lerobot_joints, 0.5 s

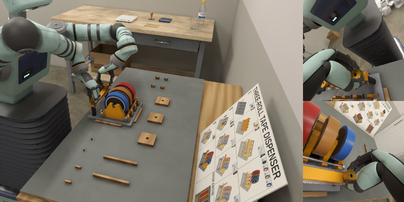R joints 135 44 -103 127 116 -105 173, 447 -64 102, 0 0 -100, 85 -53 0, 20, tips 13 22 104, 20 54 105, 6 56 105. L joints 98 50 -67 96 163 -109 -47, 445 68 102, 0 0 -100, 88 48 0, 20, tips 14 -23 104, 20 -54 105, 5 -55 105. Torso joints 134. Base. Camera 853 -788 621, -18 82 -54, 97 25 5
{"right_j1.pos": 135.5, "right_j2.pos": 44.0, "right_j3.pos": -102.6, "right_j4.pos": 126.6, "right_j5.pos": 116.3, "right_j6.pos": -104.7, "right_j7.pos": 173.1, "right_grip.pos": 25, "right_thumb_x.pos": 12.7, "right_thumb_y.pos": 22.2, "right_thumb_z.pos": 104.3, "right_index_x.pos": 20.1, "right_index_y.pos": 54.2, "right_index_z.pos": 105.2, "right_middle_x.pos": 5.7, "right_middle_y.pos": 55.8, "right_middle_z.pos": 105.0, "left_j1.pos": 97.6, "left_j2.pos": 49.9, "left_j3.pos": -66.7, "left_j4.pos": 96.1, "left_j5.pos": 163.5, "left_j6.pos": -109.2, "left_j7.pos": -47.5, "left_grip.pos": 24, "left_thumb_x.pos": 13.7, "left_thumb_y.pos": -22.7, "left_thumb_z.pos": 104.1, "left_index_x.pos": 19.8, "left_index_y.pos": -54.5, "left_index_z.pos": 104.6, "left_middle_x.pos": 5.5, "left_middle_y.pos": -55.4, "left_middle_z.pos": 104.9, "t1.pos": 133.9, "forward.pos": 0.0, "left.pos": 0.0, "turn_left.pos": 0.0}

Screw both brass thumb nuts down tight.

{"right_j1.pos": 135.2, "right_j2.pos": 44.4, "right_j3.pos": -102.3, "right_j4.pos": 126.8, "right_j5.pos": 115.8, "right_j6.pos": -104.6, "right_j7.pos": 172.1, "right_grip.pos": 6, "right_thumb_x.pos": 13.8, "right_thumb_y.pos": 27.1, "right_thumb_z.pos": 103.4, "right_index_x.pos": 19.3, "right_index_y.pos": 51.4, "right_index_z.pos": 104.6, "right_middle_x.pos": 5.6, "right_middle_y.pos": 53.0, "right_middle_z.pos": 104.1, "left_j1.pos": 97.7, "left_j2.pos": 50.0, "left_j3.pos": -66.8, "left_j4.pos": 96.2, "left_j5.pos": 163.2, "left_j6.pos": -108.8, "left_j7.pos": -46.8, "left_grip.pos": 6, "left_thumb_x.pos": 12.7, "left_thumb_y.pos": -26.0, "left_thumb_z.pos": 103.1, "left_index_x.pos": 19.8, "left_index_y.pos": -53.3, "left_index_z.pos": 104.6, "left_middle_x.pos": 5.6, "left_middle_y.pos": -53.3, "left_middle_z.pos": 104.3, "t1.pos": 134.0, "forward.pos": 0.0, "left.pos": 0.0, "turn_left.pos": 0.0}
